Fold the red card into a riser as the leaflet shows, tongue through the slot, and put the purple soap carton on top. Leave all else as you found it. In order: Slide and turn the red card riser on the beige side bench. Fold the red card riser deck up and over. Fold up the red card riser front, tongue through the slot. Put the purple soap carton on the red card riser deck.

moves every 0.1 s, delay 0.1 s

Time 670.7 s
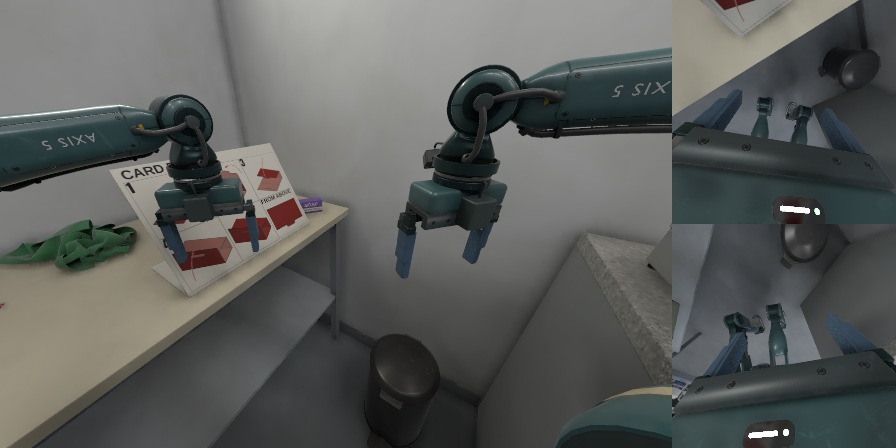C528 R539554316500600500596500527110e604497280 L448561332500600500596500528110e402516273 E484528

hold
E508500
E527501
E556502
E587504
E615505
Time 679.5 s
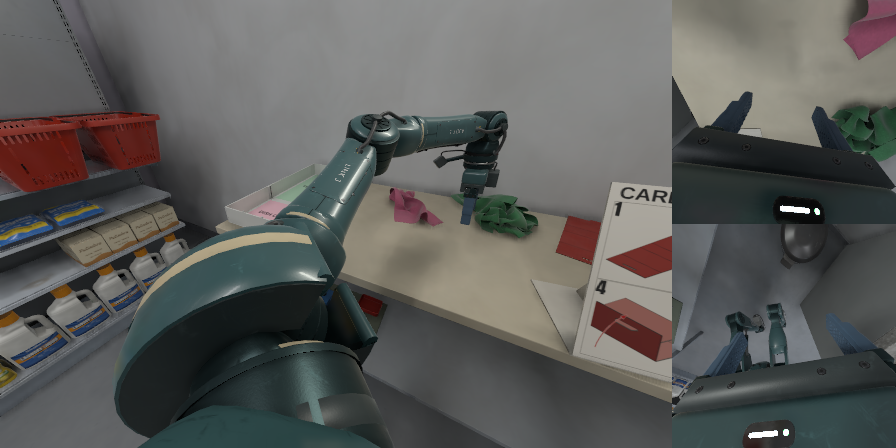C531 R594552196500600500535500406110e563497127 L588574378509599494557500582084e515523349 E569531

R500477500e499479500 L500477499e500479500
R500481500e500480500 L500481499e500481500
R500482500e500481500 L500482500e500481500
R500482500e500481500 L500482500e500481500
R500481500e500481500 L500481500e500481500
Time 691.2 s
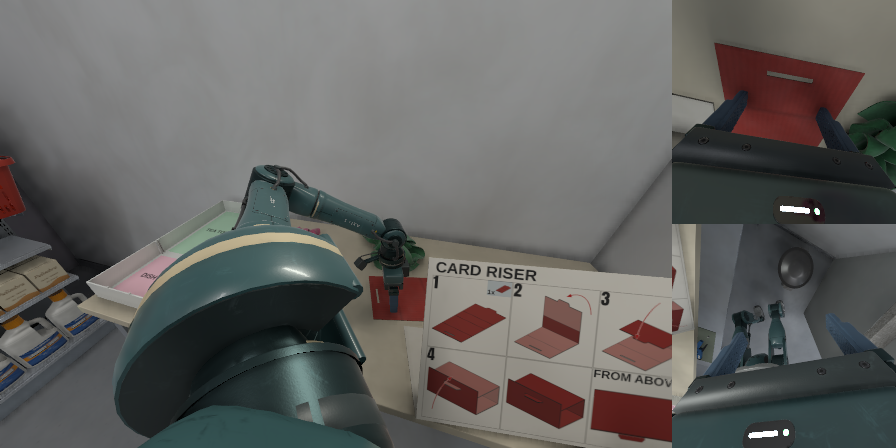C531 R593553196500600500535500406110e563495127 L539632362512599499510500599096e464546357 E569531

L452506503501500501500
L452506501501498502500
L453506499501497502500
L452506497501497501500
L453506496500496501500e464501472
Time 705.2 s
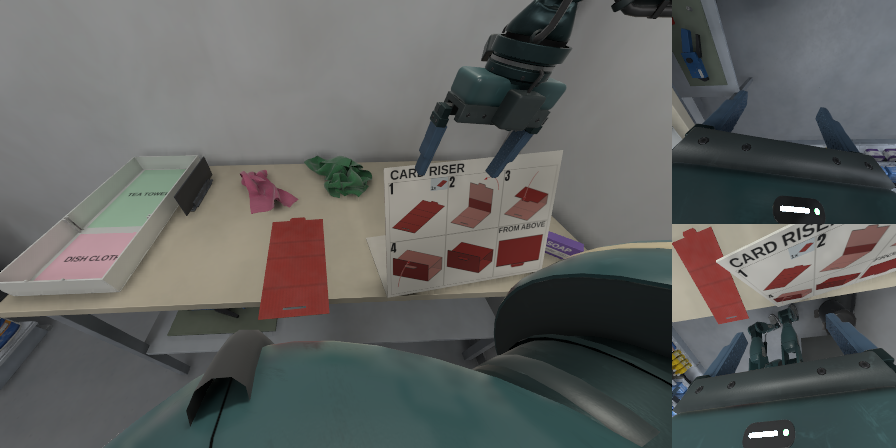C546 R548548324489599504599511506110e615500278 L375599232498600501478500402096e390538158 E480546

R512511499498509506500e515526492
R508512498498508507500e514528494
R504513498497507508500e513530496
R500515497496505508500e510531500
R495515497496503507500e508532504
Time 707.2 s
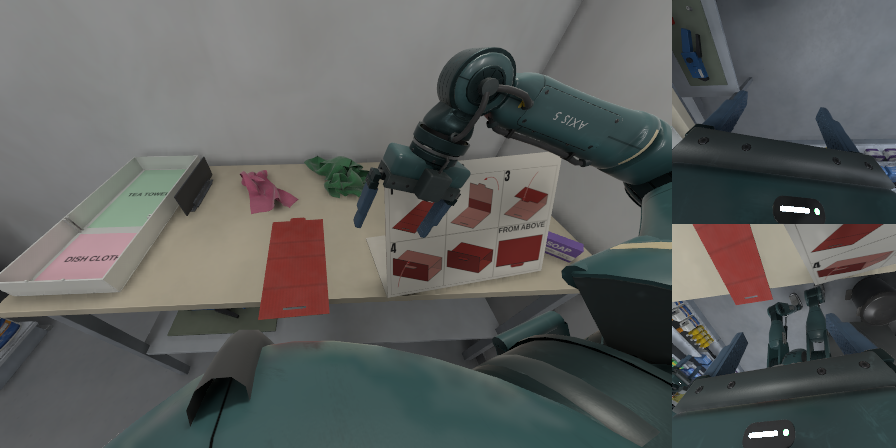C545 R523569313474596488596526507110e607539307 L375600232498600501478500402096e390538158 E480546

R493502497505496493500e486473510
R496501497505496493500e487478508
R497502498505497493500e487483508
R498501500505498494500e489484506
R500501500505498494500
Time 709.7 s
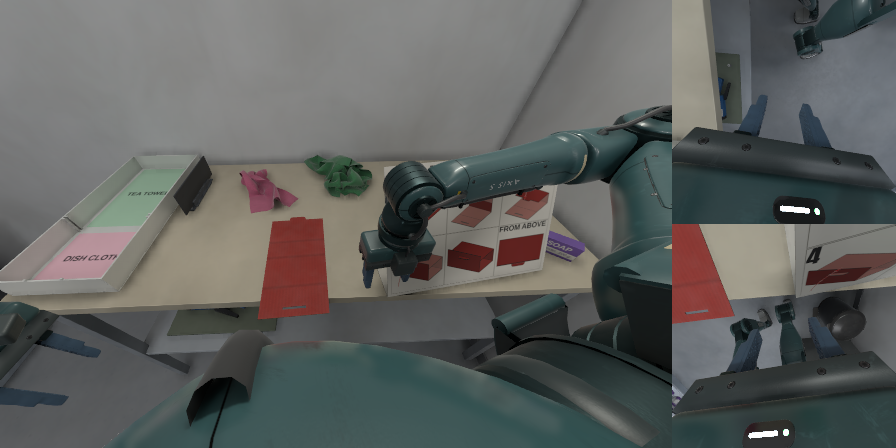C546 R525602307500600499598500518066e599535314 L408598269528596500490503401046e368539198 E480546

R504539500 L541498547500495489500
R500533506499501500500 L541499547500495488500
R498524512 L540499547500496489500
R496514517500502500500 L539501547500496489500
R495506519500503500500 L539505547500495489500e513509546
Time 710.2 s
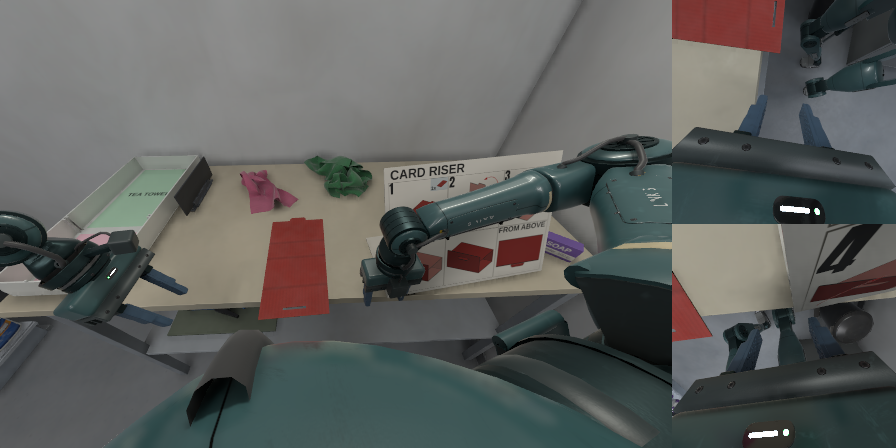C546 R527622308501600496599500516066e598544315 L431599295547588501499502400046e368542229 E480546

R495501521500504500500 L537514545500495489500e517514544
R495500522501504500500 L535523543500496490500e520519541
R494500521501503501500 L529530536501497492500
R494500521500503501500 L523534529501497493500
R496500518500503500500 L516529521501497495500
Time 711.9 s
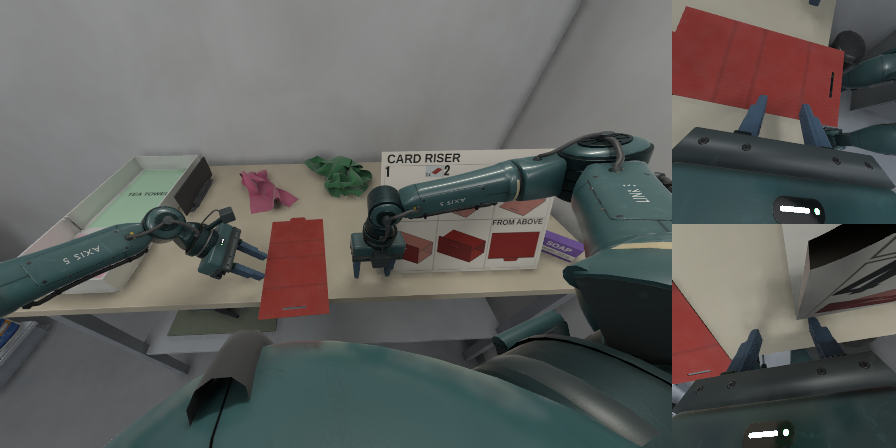C546 R523623325500600497600500506066e593544318 L457617325567574506509500400046e383557258 E480546

R487495488
R471490490501499500500e475497514
R455486496502499500500e458494521
R448486510503500500500
R450489524503499501500
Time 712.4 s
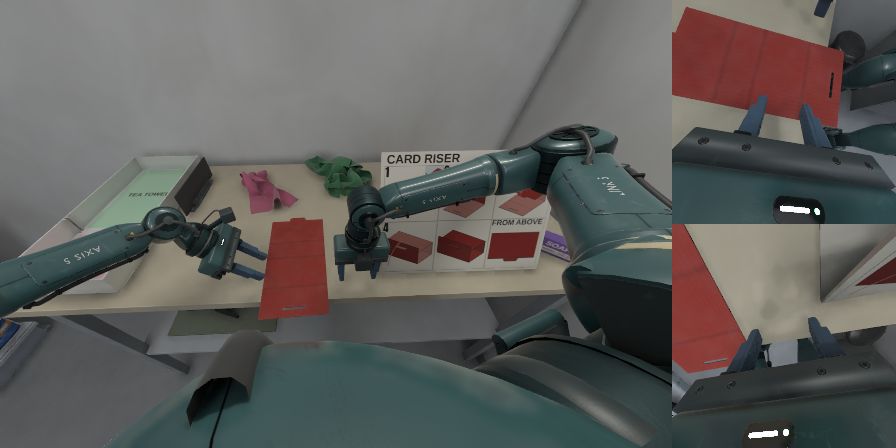C545 R510619322500600498600500507066e582543324 L456617325567574506509500400046e383557258 E480546

R457495538504499501500
R465500549504499500500
R469502554503499500500
R471503555503499501500
R471503556504499501500
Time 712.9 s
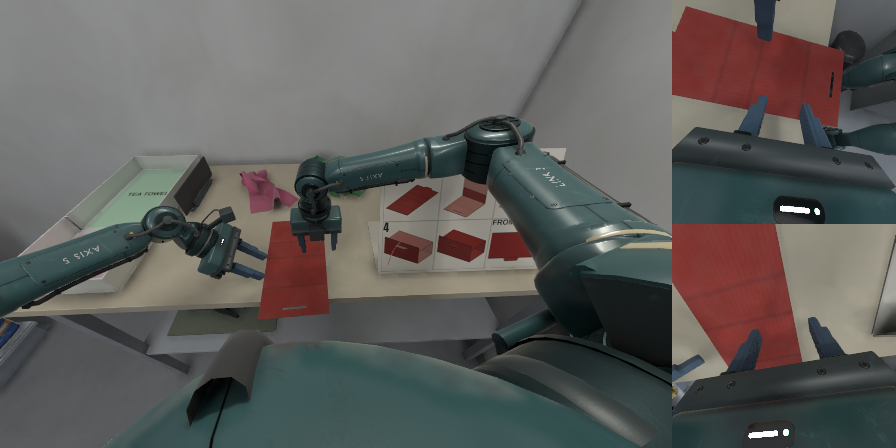C546 R488616343500600504600499508066e560543330 L457616325567574506509500400046e383557258 E480546

R472503555504499501500
R474503552504500500500
R476503547504500500500
R481503538
R487502528502499500500
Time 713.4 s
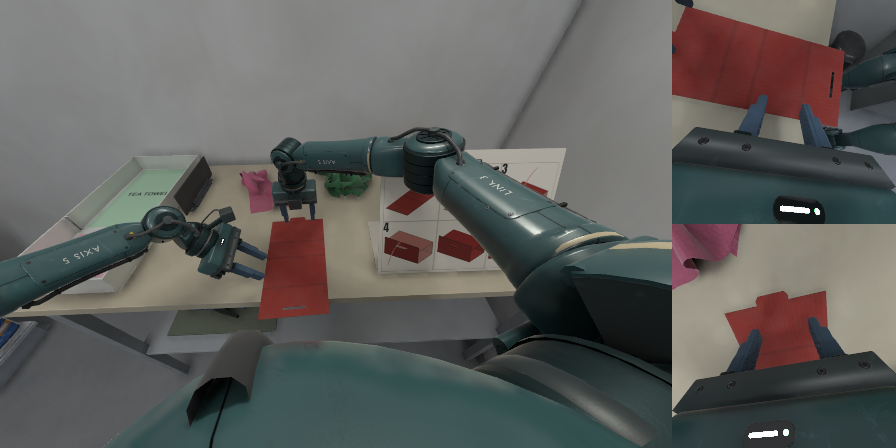C546 R472617372499600510600500509066e536547328 L457616325567574506509500400046e383557258 E480546

R494501516
R499501506
hold
R501501501
R501501501501500500493
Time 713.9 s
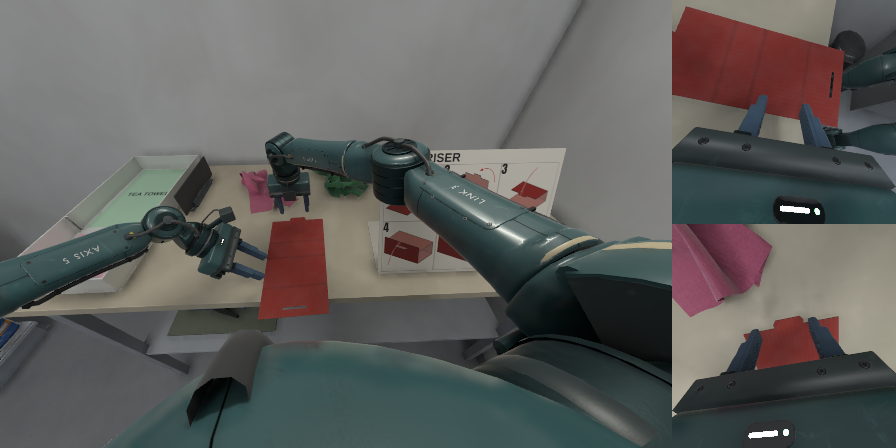C546 R469617379499599511600500510066e525549325 L457616325567574506509500400046e383557258 E480546

R502505502 L502504500
R503510503 L505510500
R503515503 L507515499
R502517502 L506518499
R502516501 L504517500
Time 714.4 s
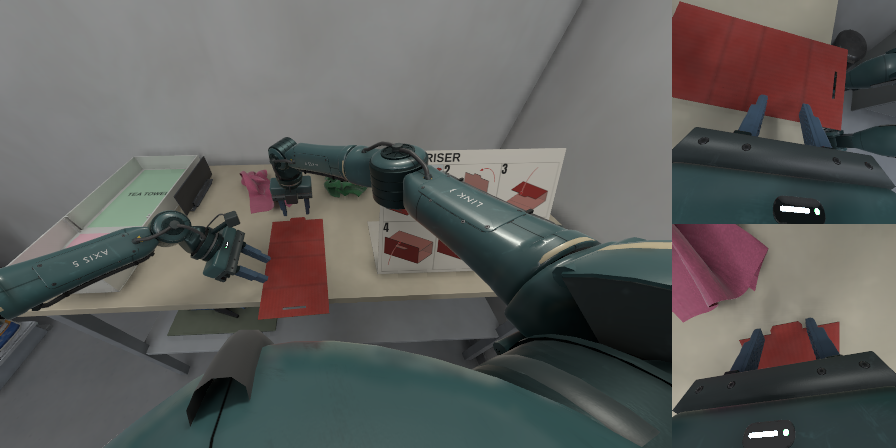C546 R470621380499599512600500510059e525551324 L458620325567574506509500400046e384559259 E480546

R501512500 L501514500
R500506500 L500508500
hold
hold
R500504499499500500485
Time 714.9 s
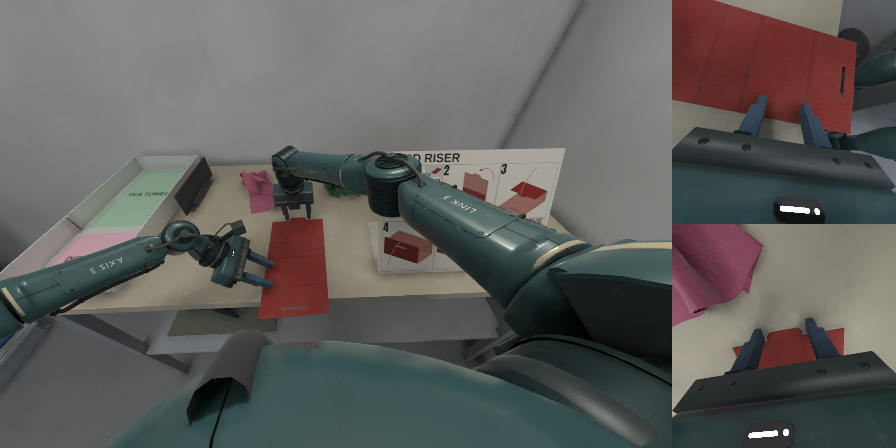C545 R470626381499599512600500510058e523554323 L459626325567574506509500400046e386562260 E480546

hold
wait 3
R499504500500501500492
hold
hold
R498498499 L500504500
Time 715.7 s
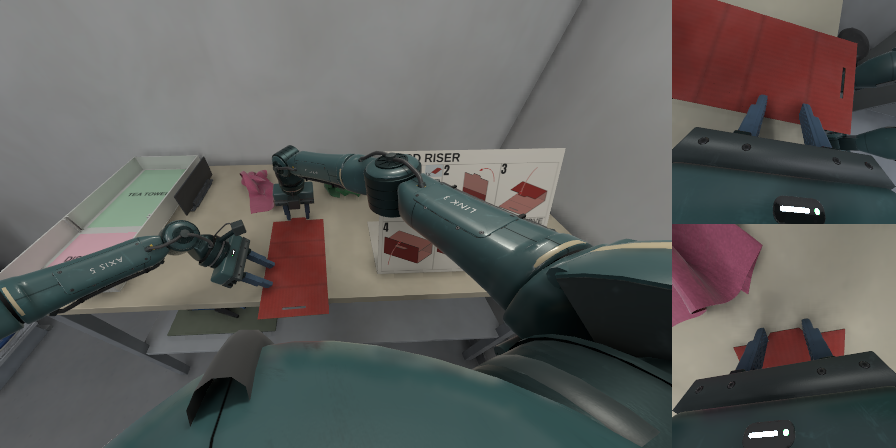C545 R470625381499599512600500510049e523554323 L459626325567574506509500400046e386562260 E480546

R497491498
R497479496
R498469493
R499464488
R499463485501500501500
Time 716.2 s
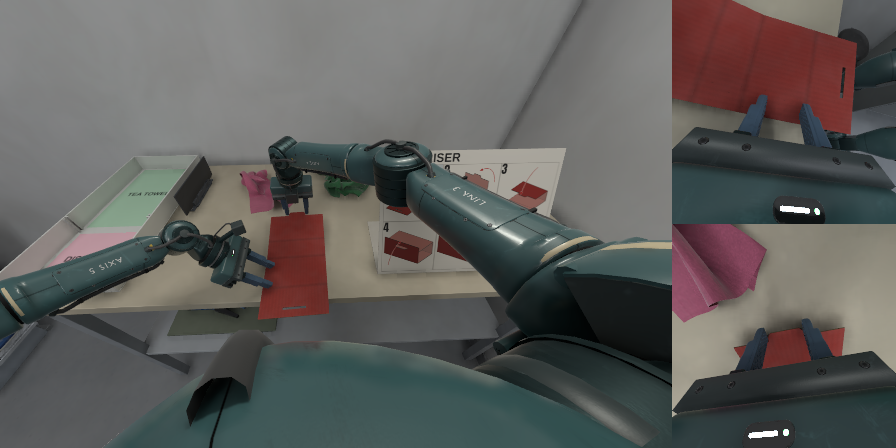C545 R470617380499599513600500509049e527549326 L459626325567574506509500400046e386562259 E480546

R499469485509499501500
R500477486517499502500
R501483487521500503500 L500505500
R501486486521500502500
R501484481518499502500e512479500
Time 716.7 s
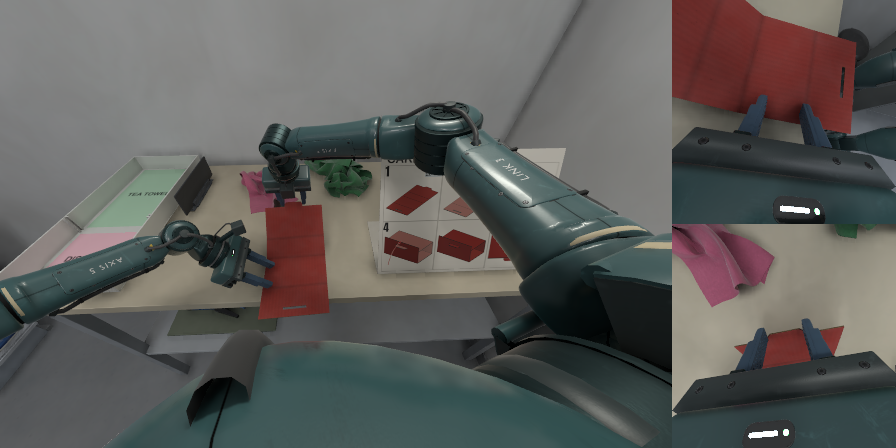C545 R470602373497593536600500509049e542537330 L459626325567574506509500400046e386562260 E480546

R501482475513499502500e508480499
R502482468506499501500e505484499
R503485463e504487499
R503490459e502491499
R503495457496500499500e499495499
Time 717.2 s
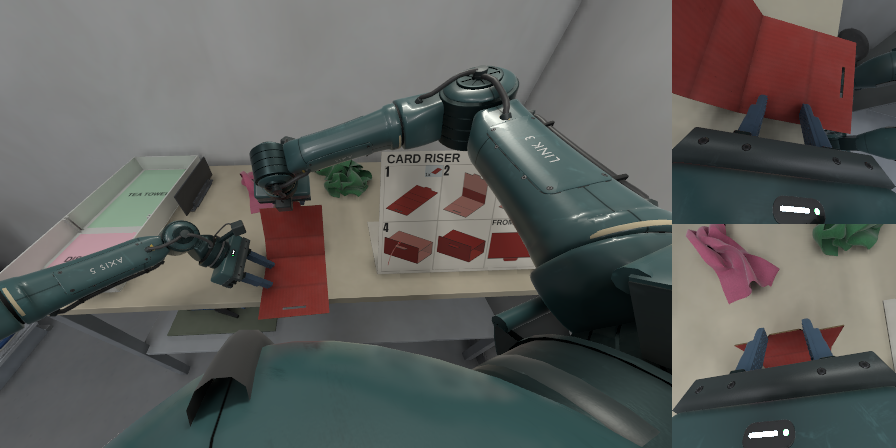C545 R472592359494582557600500509049e547527329 L459626325567574506509500400046e386562260 E480546

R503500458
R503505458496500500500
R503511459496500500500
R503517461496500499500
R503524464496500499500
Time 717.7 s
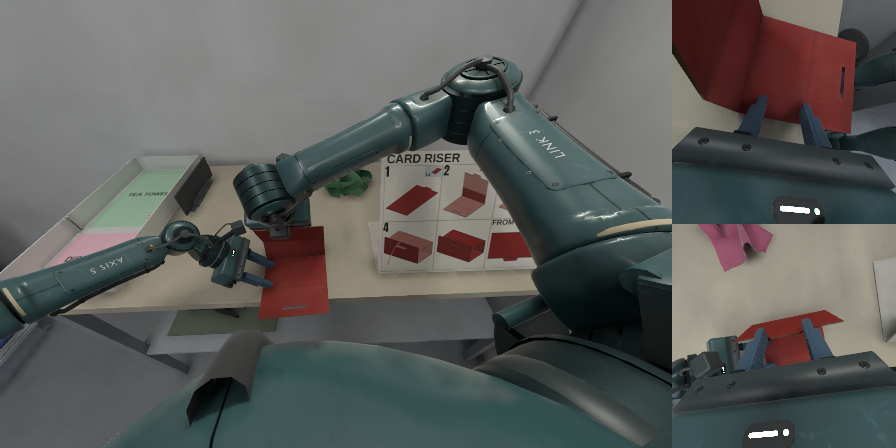C545 R474592336495584555600500509049e545525329 L459626325567574506509500400046e386562260 E480546

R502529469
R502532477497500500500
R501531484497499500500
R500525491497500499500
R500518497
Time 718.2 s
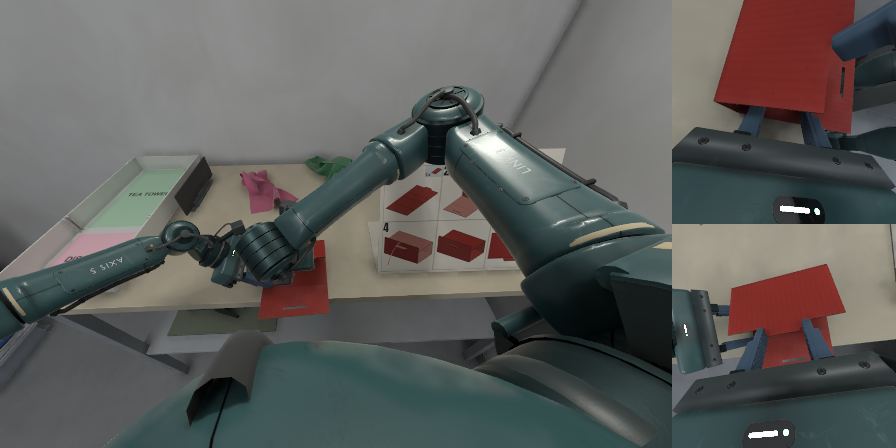C545 R475606321495586551600500509049e539534329 L459626325567574506509500400046e386562260 E480546

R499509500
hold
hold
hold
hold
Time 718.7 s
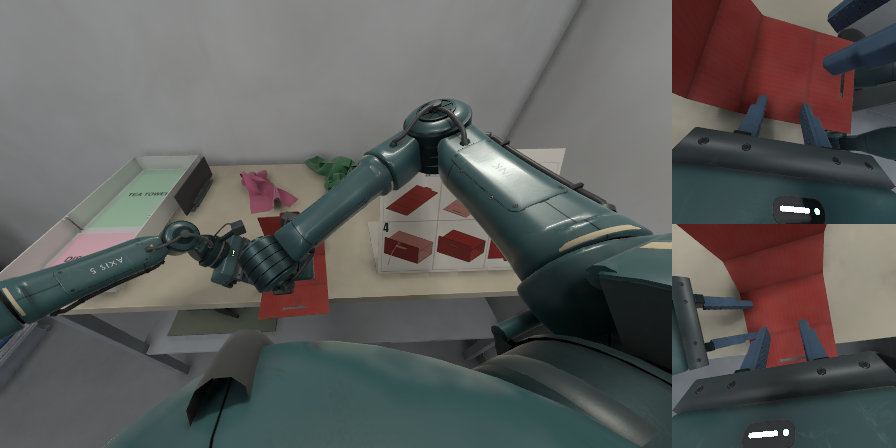C545 R475611320496587550600500509041e537537329 L459626325567574506509500400046e386562260 E480546

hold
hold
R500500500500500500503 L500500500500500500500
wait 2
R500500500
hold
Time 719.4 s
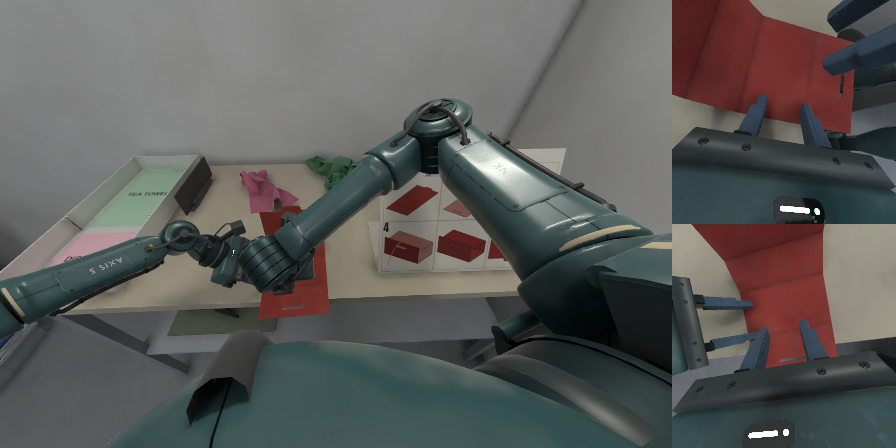C546 R475611320496587550600500509044e537537329 L459626325567574506509500400046e386562259 E480546

R500497501500500500522 L500502500
R500489500 L501504499
R500478500 L501506499500500501500
R500466501
R500457504
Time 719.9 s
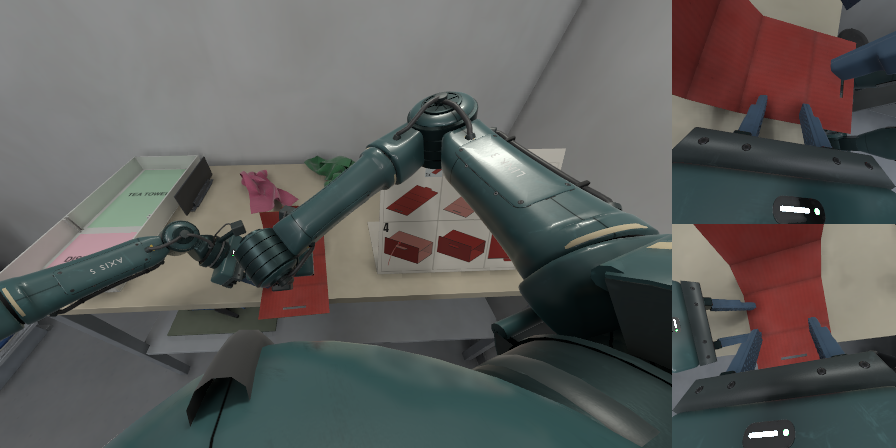C545 R475606320496587550600500509066e538534329 L459626325567574506509500400046e386562260 E480546

R499454511498500499500
R498461522496500499500
R497476536495500500500
R496490547493500500500
R495498552492500499500
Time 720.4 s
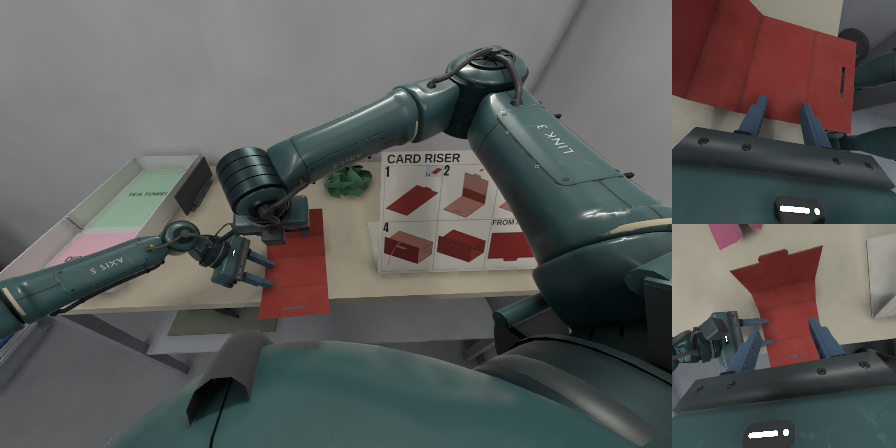C545 R474585329496589545600500509066e546523329 L459626325567574506509500400046e386562260 E480546

R495501550492500499500
R496502547493500499500
R497502541494500499500
R497501530496500500500
R498501518497500500500
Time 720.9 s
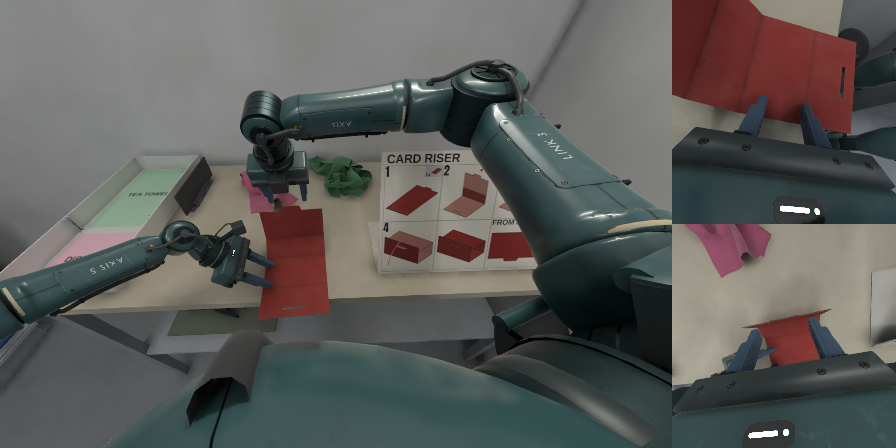C545 R472584355498595531600500509066e548527329 L459626325567574506509500400046e386562260 E480546

R499501508
hold
hold
R500507498501500500493
R500514496
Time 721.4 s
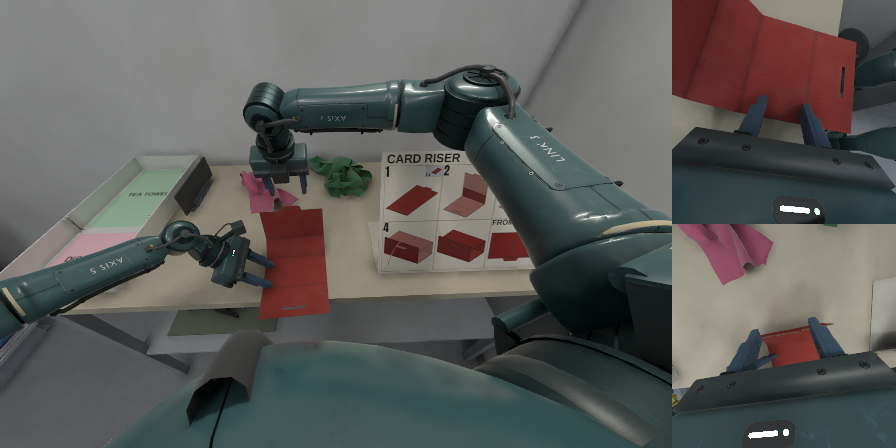C545 R472584360497596528600500509066e546528329 L459626325567574506509500400046e386562260 E480546

R501518496500500500500
R501519497
R500516498
R499511500
R500506501
